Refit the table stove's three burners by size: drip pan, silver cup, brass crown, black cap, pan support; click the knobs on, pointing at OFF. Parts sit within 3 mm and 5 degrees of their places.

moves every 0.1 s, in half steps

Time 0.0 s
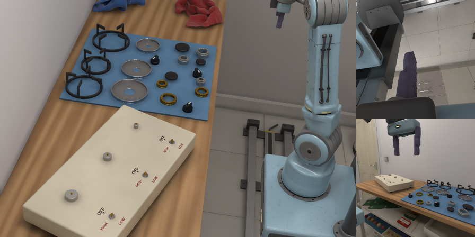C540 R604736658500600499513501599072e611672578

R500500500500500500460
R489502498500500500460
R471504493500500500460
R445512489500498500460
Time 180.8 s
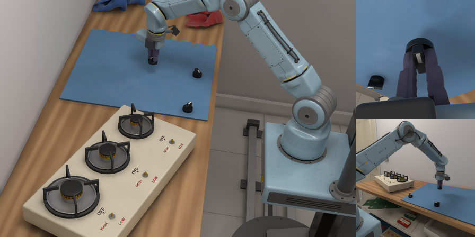C540 R503794679499600500421500561011e564706641

R488464397500524500500
R489466395498526499500
R489468395498526499500
R489468395500528500500
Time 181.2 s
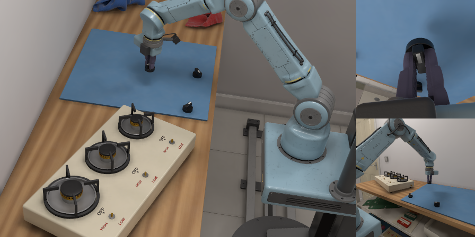C540 R501787656500600500435500576011e565698626

R489470395500528500500
R488470397498528499500
R486472396498530499500
R486472392500532500500
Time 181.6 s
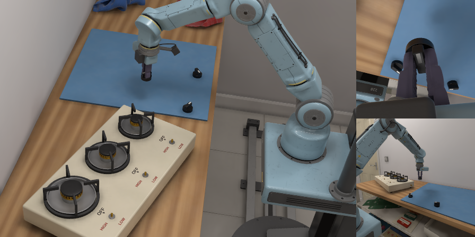C540 R498780633500600500453500588011e567692612

R489474395500530500500e507488433
R489474395497530501500
R489476395498530499500
R488476393500532500500
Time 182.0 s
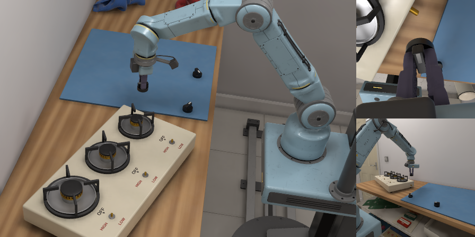C540 R495775611500600500475500597011e569690599

R486478392500530500500
R488478393498530499500
R489482395498530499500
R488484393500530500500
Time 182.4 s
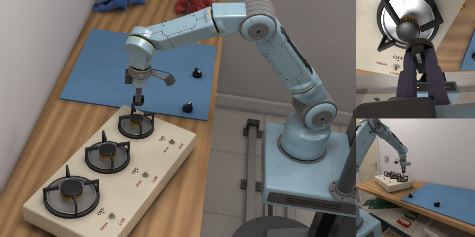C540 R492770587500600500498500600011e569691587

R487484394500528500500
R486486392499528502500
R489488391497528501500
R489490391498528499500
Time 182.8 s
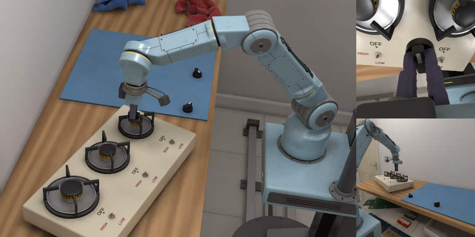C540 R490767563499600499520501598011e568694575

R487494394500526500500
R487498390500524500500
R487502390498524499500
R489510395498522499500
